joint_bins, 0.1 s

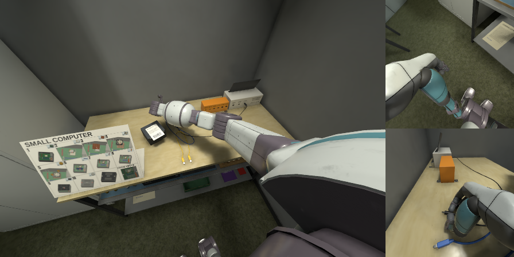R joints 68 23 -63 61 15 -106 164, 829 -331 800, 42 -29 -86, -56 -83 1, 0, tips 24 43 133, 28 68 135, 9 54 86. L joints -36 14 -1 132 -1 -75 77, 138 238 651, -18 -44 -88, -40 -79 47, 119, tips 21 14 152, 30 -130 154, 6 -130 154. Torso joints 524. Base. Head -31 49. Camera 149 -40 1496, 56 -33 -75, -51 -86 0

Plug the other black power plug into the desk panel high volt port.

128 129 128 131 128 126 128 0 128 128 128 128 128 128 128 128 127 128 128 128 128 128 128 128 255 128 128 128 128 128 128 128 128 128 128 128 128 128 128 128
